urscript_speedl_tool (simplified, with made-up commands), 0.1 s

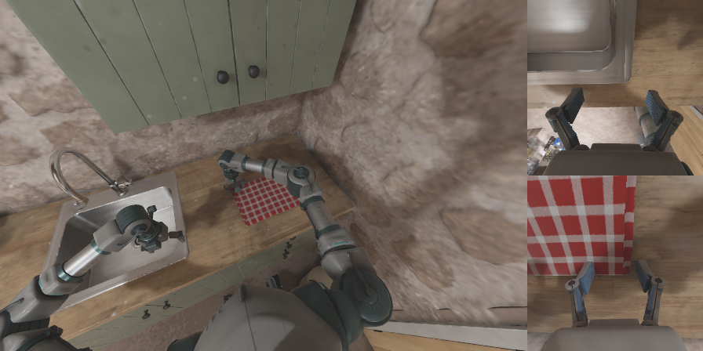R -141 757 512, 3 100 1, -91 4 -42, 69. L -352 674 202, 1 100 0, 94 -1 34, 96. Base. Head -20 52. Camera 1684, 0 79 62, 100 0 0

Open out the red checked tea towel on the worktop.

right: speedl(in_tool([0.000, -0.057, 0.005, 0.00, 0.00, 0.00]), a=5)
right: rq_move(71)
left: speedl(in_tool([0.000, 0.000, 0.000, 0.00, 0.00, 0.00]), a=5)
left: rq_move(0)
set_base([0.000, 0.000, 0.00])
set_head([0.00, 0.00])
